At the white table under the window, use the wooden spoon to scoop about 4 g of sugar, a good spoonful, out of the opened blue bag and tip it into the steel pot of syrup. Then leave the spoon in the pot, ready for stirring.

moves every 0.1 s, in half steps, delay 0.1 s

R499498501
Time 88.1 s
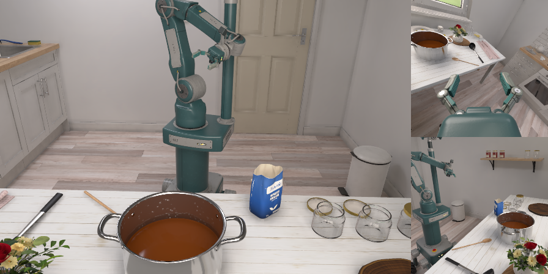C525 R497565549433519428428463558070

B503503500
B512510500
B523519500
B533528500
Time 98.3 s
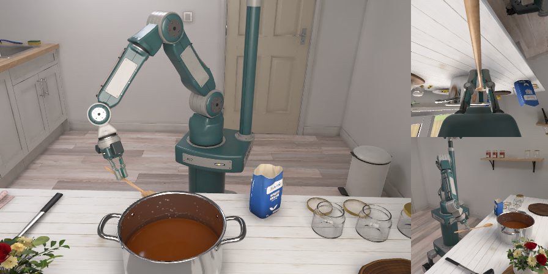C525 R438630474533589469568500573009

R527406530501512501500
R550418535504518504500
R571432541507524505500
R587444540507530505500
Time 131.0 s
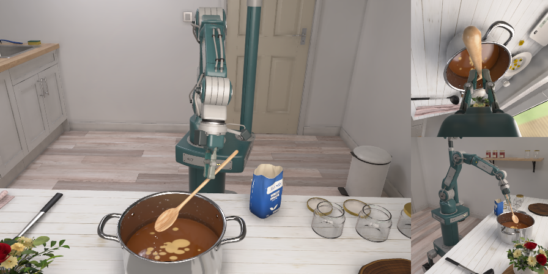C525 R505606425497595469544473414008

R477502486521494484500
R475516484521494487500
R474532483519492491500
R481552488508492500500
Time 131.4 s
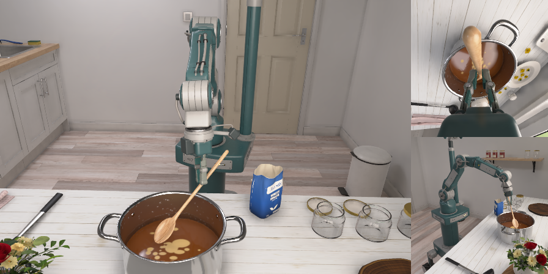C525 R500610421508598485546482413008

R489560494498494510500
R493560498495498515500
R493554498494498514500
R493546498492498512500
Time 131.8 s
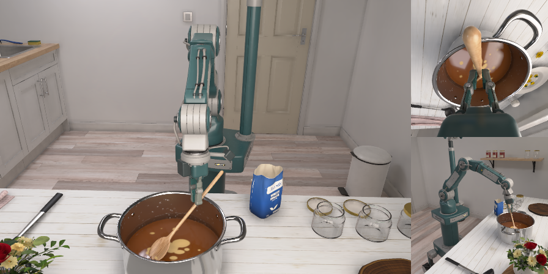C525 R498623420500598483550485415008

R493538498492500509500
R493528498
R493520498497500503500
R493510501
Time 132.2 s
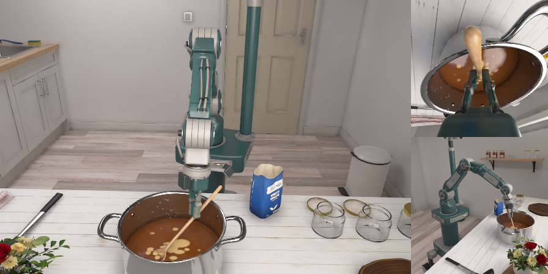C525 R497631418496598479551484416008

hold
hold
R500496503
hold
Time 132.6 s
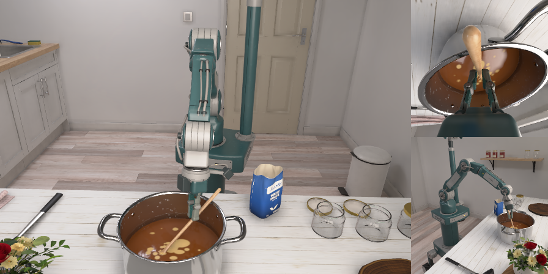C525 R497632419495598479551484416008

hold
hold
R500496503
hold
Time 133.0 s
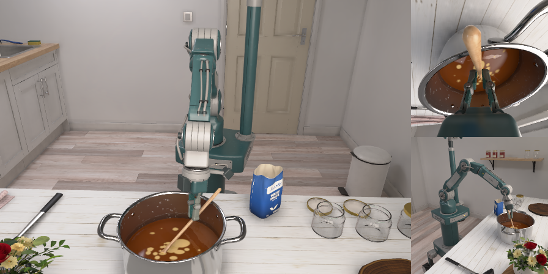C525 R497631419495598479551484416008

hold
hold
hold
hold
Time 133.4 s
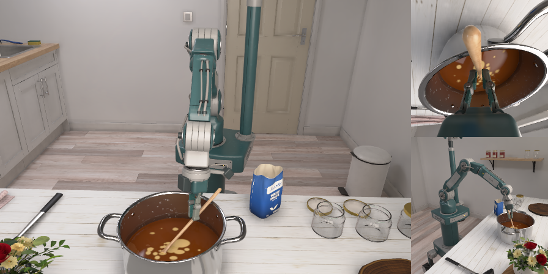C525 R497631419495598479551484416008

hold
R499496501500500500526
hold
hold
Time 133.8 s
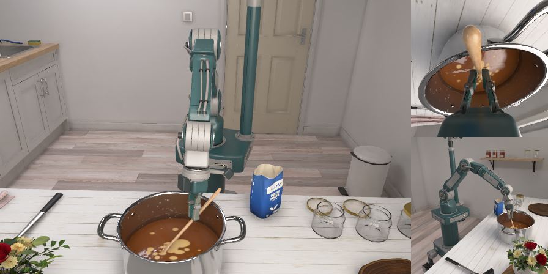C525 R497631418495598479551484416017

hold
hold
hold
R498494504
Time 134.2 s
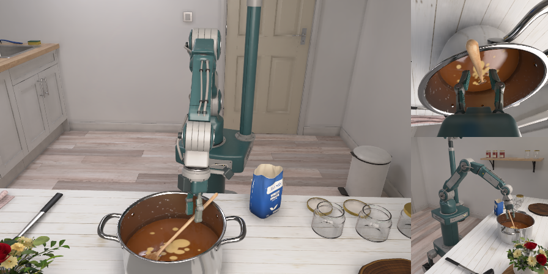C525 R497631418495598479551484416034

R500478508
R501458510
R501438513
R502424514
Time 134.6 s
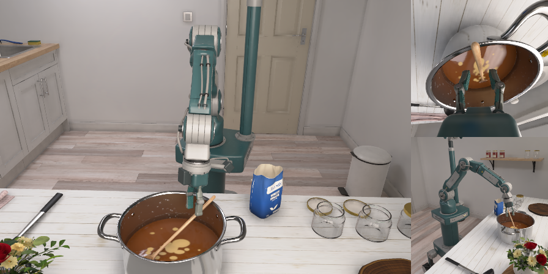C525 R497624420495598479551484416034

R502418514
R501420513
R499420511
R501420510
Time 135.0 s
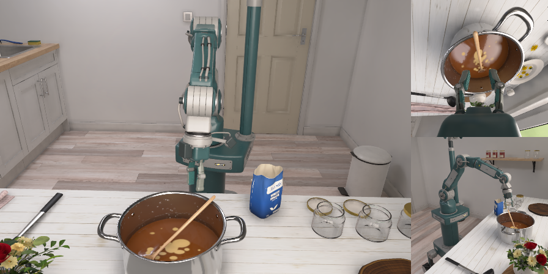C525 R498607423495598479551484416034

R501428510
R500440508
R500464506
R498486504
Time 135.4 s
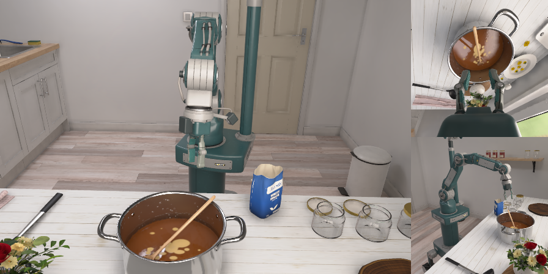C525 R498594424495598479551484416034

hold
hold
hold
hold
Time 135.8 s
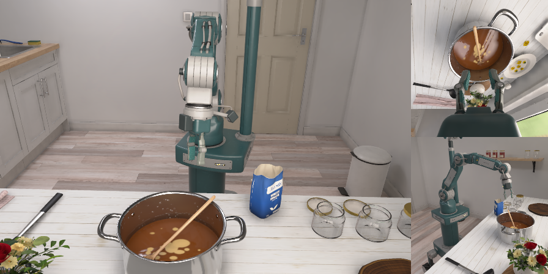C525 R498594424495598479551484416034

hold
hold
hold
hold
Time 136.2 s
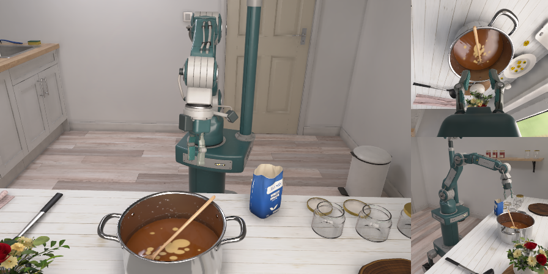C525 R498594424495598479551484416034

hold
hold
hold
hold
